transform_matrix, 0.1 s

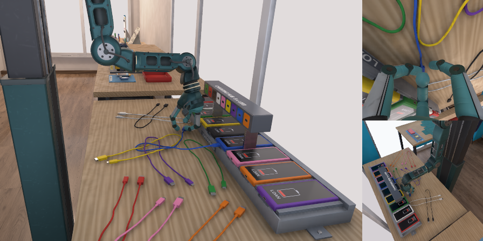R 372 -15 13, -11 26 -96, -47 84 28, 21, tips 0 -10 139, 21 12 151, 19 -11 99. Base. Camera 61 -925 412, 29 89 -36, 95 -30 4
matrix: -0.878 -0.468 -0.106 0.372 -0.478 0.839 0.259 -0.015 -0.032 0.278 -0.960 0.013; gripper: 0.021; thumb: 0.000 -0.010 0.139; index: 0.021 0.012 0.151; middle: 0.019 -0.011 0.099
base: 0.000 0.000 0.000

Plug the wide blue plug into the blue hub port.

matrix: -0.878 -0.467 -0.106 0.371 -0.478 0.839 0.259 -0.015 -0.032 0.278 -0.960 0.012; gripper: 0.024; thumb: 0.000 -0.016 0.140
